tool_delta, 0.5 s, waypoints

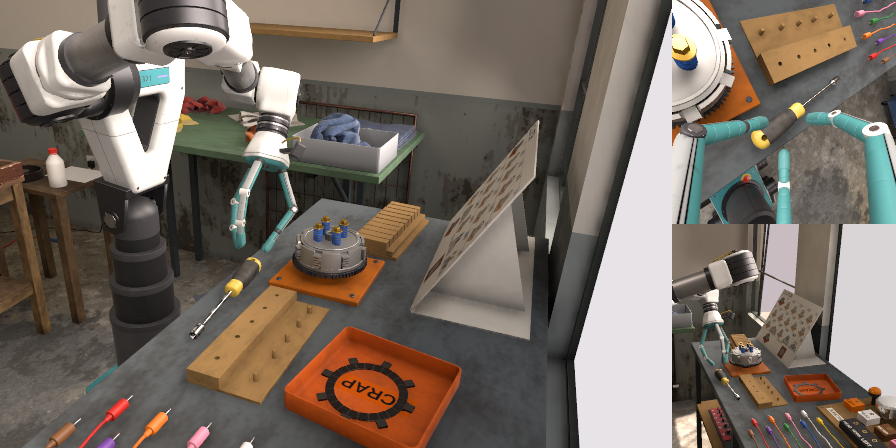R -136 411 847, -13 84 -52, -94 -27 -19, 51, tips 0 -29 199, 33 19 200, -25 14 199. Base. Camera 482, 2 40 92, 100 -4 0

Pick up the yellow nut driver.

R499500503500500500505t500500500i506504500m501500500 B500500500
